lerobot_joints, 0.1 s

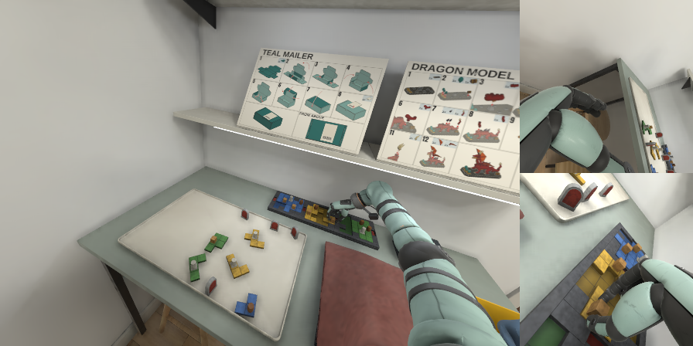R joints 29 72 8 40 129 -98 -49, 460 -656 33, 4 0 -100, 81 58 3, 9, tips 13 24 104, 13 54 105, 5 38 53. L joints -58 9 37 137 154 -80 46, 164 295 115, 35 -92 15, -85 -24 47, 81, tips 13 10 103, 18 -89 104, 3 -90 105. Torso joints 165. Base. Head -33 18. Camera 194 -52 525, 71 -51 -49, -52 -84 12
{"right_j1.pos": 29.1, "right_j2.pos": 72.3, "right_j3.pos": 8.4, "right_j4.pos": 40.4, "right_j5.pos": 128.7, "right_j6.pos": -97.9, "right_j7.pos": -48.9, "right_grip.pos": 12, "right_thumb_x.pos": 13.2, "right_thumb_y.pos": 23.8, "right_thumb_z.pos": 104.1, "right_index_x.pos": 13.0, "right_index_y.pos": 53.7, "right_index_z.pos": 105.4, "right_middle_x.pos": 5.5, "right_middle_y.pos": 37.7, "right_middle_z.pos": 53.0, "left_j1.pos": -57.7, "left_j2.pos": 8.8, "left_j3.pos": 37.0, "left_j4.pos": 137.1, "left_j5.pos": 154.3, "left_j6.pos": -80.0, "left_j7.pos": 45.9, "left_grip.pos": 100, "left_thumb_x.pos": 12.7, "left_thumb_y.pos": 10.3, "left_thumb_z.pos": 103.3, "left_index_x.pos": 17.8, "left_index_y.pos": -89.0, "left_index_z.pos": 104.3, "left_middle_x.pos": 3.4, "left_middle_y.pos": -89.5, "left_middle_z.pos": 105.3, "t1.pos": 165.4, "forward.pos": 0.0, "left.pos": 0.0, "turn_left.pos": 0.0, "pan.pos": -32.5, "tilt.pos": 18.2}

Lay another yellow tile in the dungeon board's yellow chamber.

{"right_j1.pos": 29.2, "right_j2.pos": 72.7, "right_j3.pos": 8.5, "right_j4.pos": 40.7, "right_j5.pos": 129.0, "right_j6.pos": -98.3, "right_j7.pos": -48.3, "right_grip.pos": 16, "right_thumb_x.pos": 13.3, "right_thumb_y.pos": 22.1, "right_thumb_z.pos": 104.1, "right_index_x.pos": 13.0, "right_index_y.pos": 56.9, "right_index_z.pos": 105.5, "right_middle_x.pos": 5.5, "right_middle_y.pos": 36.7, "right_middle_z.pos": 56.0, "left_j1.pos": -57.7, "left_j2.pos": 8.8, "left_j3.pos": 37.0, "left_j4.pos": 137.1, "left_j5.pos": 154.4, "left_j6.pos": -80.0, "left_j7.pos": 45.9, "left_grip.pos": 100, "left_thumb_x.pos": 12.7, "left_thumb_y.pos": 10.3, "left_thumb_z.pos": 103.3, "left_index_x.pos": 17.8, "left_index_y.pos": -89.0, "left_index_z.pos": 104.3, "left_middle_x.pos": 3.4, "left_middle_y.pos": -89.5, "left_middle_z.pos": 105.3, "t1.pos": 165.5, "forward.pos": -0.1, "left.pos": -0.1, "turn_left.pos": 0.0, "pan.pos": -32.5, "tilt.pos": 18.2}
